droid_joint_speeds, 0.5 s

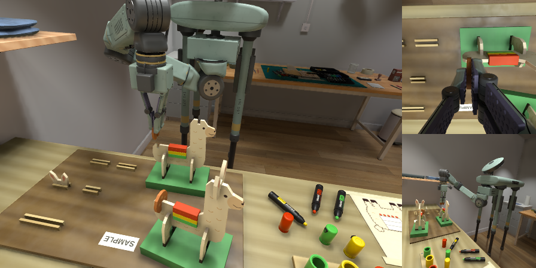R joints 66 111 -66 105 -63 106 -134, 642 -60 999, 0 -1 -100, -3 100 -1, 5. Torso joints 570. Base. Camera 1071 147 1251, -84 -17 -51, -22 97 5

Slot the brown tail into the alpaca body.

[0.02, -0.01, 0.00, 0.05, -0.01, -0.03, -0.02, 1.00, 0.000, 0.000, 0.000, 0.000]
